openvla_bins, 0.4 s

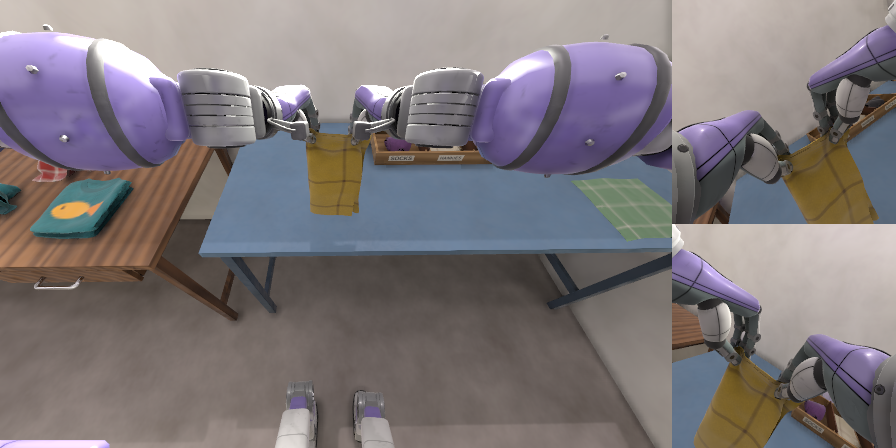R 37 -176 447, -24 24 94, -17 -96 20, 0, tips 15 40 125, 20 52 126, 3 49 126, -13 47 121. L -48 -177 447, 24 24 94, -17 96 -20, 0, tips 16 -42 123, 21 -55 125, 4 -54 124, -12 -51 122. Base. Head 0 54. Camera 600, 0 -59 -81

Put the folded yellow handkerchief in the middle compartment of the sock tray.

128 128 128 128 128 128 0 128 128 128 128 128 128 128 128 128 128 128 128 128 128 128 128 128 128 0 128 128 128 128 128 128 128 128 128 128 128 128 153 93 128 128 128
